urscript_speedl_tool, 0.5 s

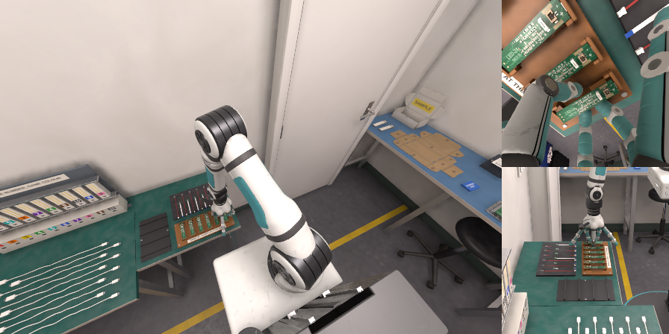R -145 907 410, 0 100 0, 91 0 41, 25, tips 0 -20 145, 106 -35 135, 12 17 146, -12 17 146, -108 -35 133. Base. Camera 1731, 0 77 63, 100 0 0

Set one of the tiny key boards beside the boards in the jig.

speedl(in_tool([0.000, -0.003, -0.008, 0.00, 0.00, 0.00]), a=5)
rq_move(206)
set_thumb([0.000, -0.007, 0.001])
set_index([0.006, -0.001, -0.005])
set_middle([0.002, 0.004, 0.002])
set_ring([-0.002, 0.004, 0.002])
set_little([-0.013, -0.004, -0.009])
set_base([0.000, 0.000, 0.000])
